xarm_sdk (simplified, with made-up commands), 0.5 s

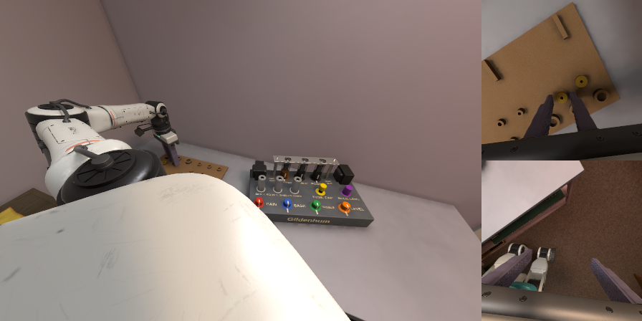R 330 -260 1092, 0 0 -100, 0 -100 0, 128. L 104 751 836, 0 0 -100, -36 93 0, 37. Base. Head 62 40. Camera 110 75 1338, 36 68 -64, 88 -47 0
right.set_servo_cartesian([329.8, -260.3, 1092.4, 180.0, 0.0, 0.0])
right.set_gripper_position(850)
left.set_servo_cartesian([103.8, 750.8, 835.5, -180.0, 0.3, -159.0])
left.set_gripper_position(244)
base.move(0.0, 0.0, 0.0)
head.move(62.0, 39.9)

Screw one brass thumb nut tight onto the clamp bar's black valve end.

right.set_servo_cartesian([329.9, -260.3, 1092.5, 180.0, 0.0, 0.0])
left.set_servo_cartesian([103.4, 751.2, 825.5, -180.0, 0.3, -159.0])
